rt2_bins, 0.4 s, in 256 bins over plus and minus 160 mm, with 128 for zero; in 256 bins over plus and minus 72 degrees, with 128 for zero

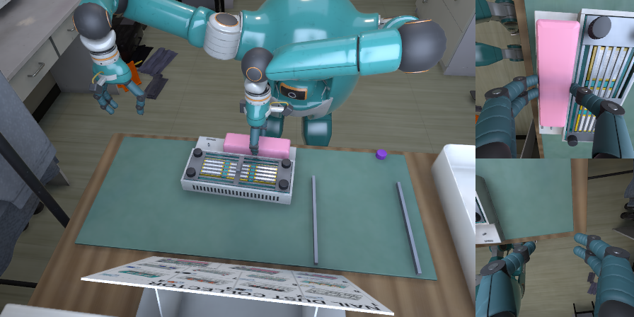R 339 -461 951, 0 0 -100, -9 -100 0, 60, tips 0 -39 146, 12 38 146, -12 38 146. L 356 -117 872, 0 0 -100, 100 -7 0, 45, tips 0 31 145, 12 -31 147, -12 -31 147. Base. Camera 966 -76 1519, -64 -10 -76, -11 99 -3

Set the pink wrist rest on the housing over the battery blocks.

0 128 128 128 128 128 128 133 128 128 128 128 128 128 128 128 128 128 128 120 128 128 128 193 128 140 134 128 118 132 128 118 132 128 128 128
